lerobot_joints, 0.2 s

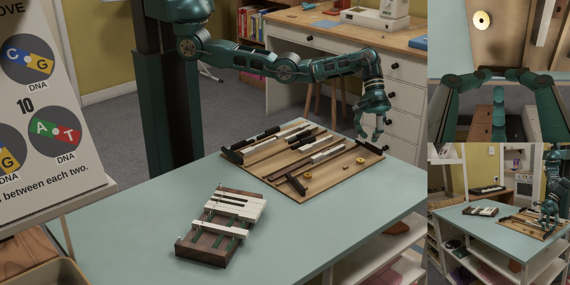R joints -31 73 35 -35 -87 -122, 653 271 70, 0 0 -100, -85 52 0, 24, tips 0 -21 152, 17 10 152, -17 10 152. Torso joints 467. Base. Camera 1479 -984 836, -71 53 -47, 62 78 -6
{"j1.pos": -30.9, "j2.pos": 72.7, "j3.pos": 34.7, "j4.pos": -34.6, "j5.pos": -86.6, "j6.pos": -122.1, "grip.pos": 16, "thumb_x.pos": 0.0, "thumb_y.pos": -20.8, "thumb_z.pos": 152.4, "index_x.pos": 17.1, "index_y.pos": 9.9, "index_z.pos": 152.1, "middle_x.pos": -17.3, "middle_y.pos": 10.0, "middle_z.pos": 152.2, "t1.pos": 467.4, "forward.pos": 0.0, "left.pos": 0.0, "turn_left.pos": 0.0}

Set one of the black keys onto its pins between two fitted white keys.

{"j1.pos": -30.9, "j2.pos": 72.6, "j3.pos": 34.4, "j4.pos": -34.5, "j5.pos": -86.2, "j6.pos": -121.9, "grip.pos": 16, "thumb_x.pos": 0.0, "thumb_y.pos": -20.8, "thumb_z.pos": 152.1, "index_x.pos": 17.4, "index_y.pos": 9.9, "index_z.pos": 152.2, "middle_x.pos": -17.6, "middle_y.pos": 10.0, "middle_z.pos": 152.3, "t1.pos": 467.5, "forward.pos": 0.0, "left.pos": 0.0, "turn_left.pos": 0.0}
